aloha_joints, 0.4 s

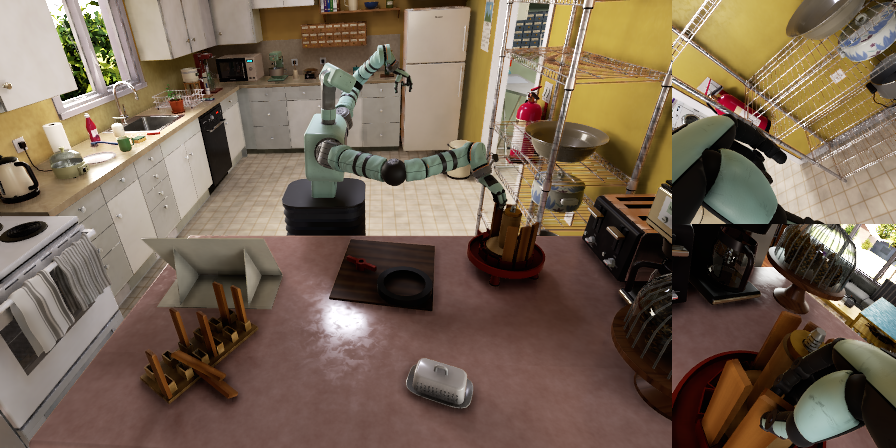R joints 76 61 -57 66 79 -102 129, 647 -437 217, 28 7 -96, 29 -96 2, 6, tips 12 32 104, 19 50 105, 5 50 105. L joints 103 100 -48 114 146 -132 104, 358 350 458, 0 0 -100, -96 -29 0, 39, tips 13 -4 105, 13 -75 105, 5 -36 62. Torso joints 317. Base. Camera 212 -1715 879, -10 86 -50, 100 8 -5
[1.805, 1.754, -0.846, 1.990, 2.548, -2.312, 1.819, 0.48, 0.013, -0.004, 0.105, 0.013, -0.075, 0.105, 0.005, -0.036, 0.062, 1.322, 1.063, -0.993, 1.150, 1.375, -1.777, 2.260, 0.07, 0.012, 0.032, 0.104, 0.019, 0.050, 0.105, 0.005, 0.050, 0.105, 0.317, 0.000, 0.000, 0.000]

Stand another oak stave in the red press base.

[1.805, 1.753, -0.846, 1.989, 2.548, -2.312, 1.820, 0.48, 0.013, -0.004, 0.105, 0.013, -0.075, 0.105, 0.005, -0.037, 0.062, 1.303, 1.058, -0.998, 1.152, 1.359, -1.755, 2.263, 0.00, 0.014, 0.046, 0.098, 0.018, 0.042, 0.102, 0.005, 0.043, 0.102, 0.317, 0.000, 0.000, 0.000]
